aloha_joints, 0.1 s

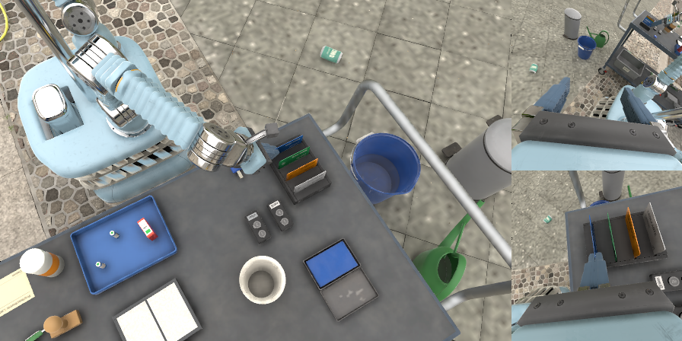R joints 77 -4 11 78 31 73 106, 335 -626 852, 64 1 -77, 0 -100 -1, 0. L joints -7 -8 -27 84 35 96 105, 390 299 950, 29 -79 -53, -88 -44 18, 94. Torso joints 247. Camera 117 -925 1640, 19 32 -93, 88 -48 1
[-0.130, -0.144, -0.476, 1.461, 0.617, 1.682, 1.838, 1.00, 1.336, -0.062, 0.183, 1.367, 0.536, 1.277, 1.857, 0.00, 0.247]

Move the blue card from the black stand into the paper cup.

[-0.130, -0.144, -0.476, 1.461, 0.617, 1.682, 1.838, 1.00, 1.331, -0.058, 0.184, 1.311, 0.525, 1.319, 1.889, 0.00, 0.247]
